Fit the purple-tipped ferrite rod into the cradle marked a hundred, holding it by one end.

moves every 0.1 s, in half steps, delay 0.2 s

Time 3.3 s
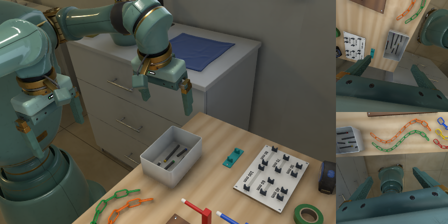C537 R434600369500600499451500413110e380553321 L494599391509598515416500555110e467564449

R500550500e512542489 L502550501500500502500e523534509
R500548500e511542487 L500548502e522532507
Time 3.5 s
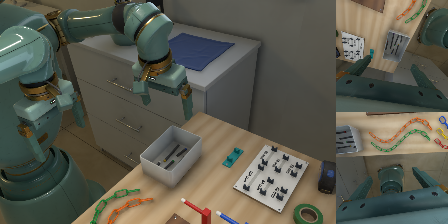C537 R434604369500600500451500413110e381556320 L494603391509598515417500555110e469565450

R498544500e511544487 L499544502e522532507
R500534500e510540489 L498536500e520528506
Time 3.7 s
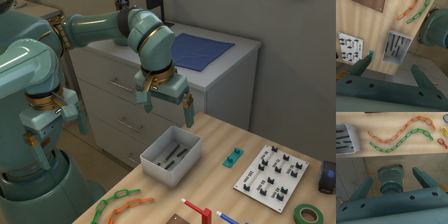C537 R434610369500600500451500413110e383561319 L495608391509598515417499555110e472569451

R499538502e512540489 L498538500e519530504
R499538502e512542489 L498538500e519530504
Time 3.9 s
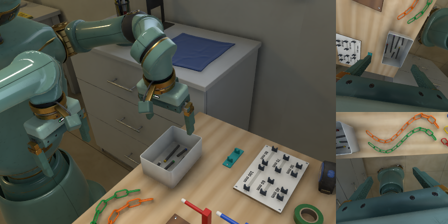C537 R434615369500600500451500413110e384566317 L495614391509598515417499555110e474573452

R500536500e512540489 L500536502e519528504
R498538500e511542487 L499536502e519528504
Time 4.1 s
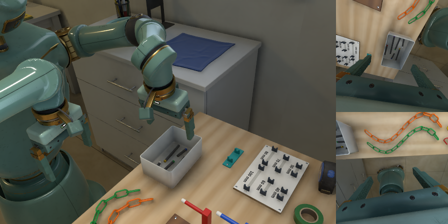C537 R434619369500600500451499413110e385570316 L495618391509598515416499555110e476576453

R499540502e514542489 L499538502e519528504
R497538503e514542489 L499538502e519528502
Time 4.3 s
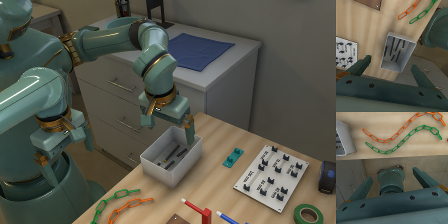C537 R434623369500600500451500413110e387574315 L495622391509598515417499555110e478579453

R496538501e513542487 L497536503e517526504
R496532501e512540489 L497530503e515520505
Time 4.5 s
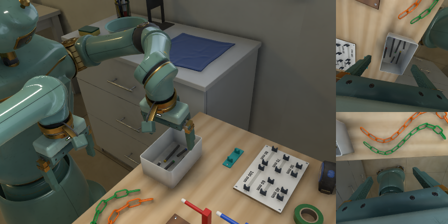C537 R434628369500600500451500413110e388579314 L495627391509599515417499555110e480582454

R497520503e510532491 L497518503500500498500e511512504
R497506503500500498500 L496504501e502498500
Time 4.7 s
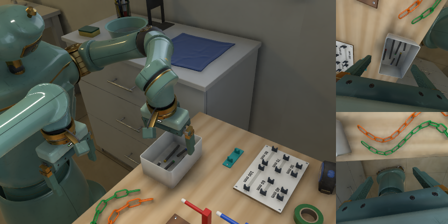C537 R434632369500600500451499413110e389584313 L495631391509599515417499555110e482585454

L496496501e498494500
hold
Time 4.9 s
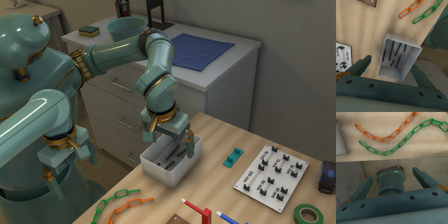C537 R434635369500600500451499413110e391587312 L495633391509599515417500555110e484587455

hold
hold
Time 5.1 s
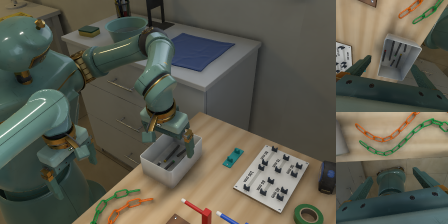C537 R434634369501600499451500413110e391587311 L494633391510598514417500555110e483586455

L498500499500500500460
L495500495500500500460
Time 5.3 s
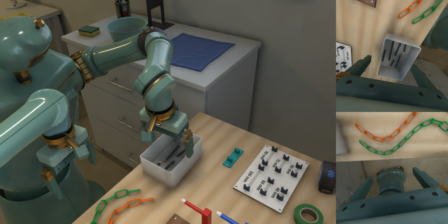C537 R434634369501600499451500413110e391588311 L494633392510598514417500555110e483586455

L494502491500500500460
L493502487500498500460
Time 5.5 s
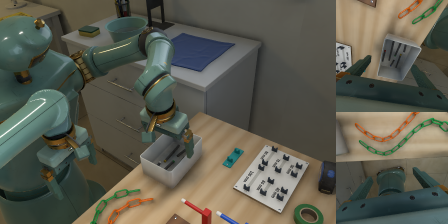C537 R434635369501600499451500413110e391588311 L494633391510598514417500555102e483586455

L493504487500498500460
L493508487500500500482
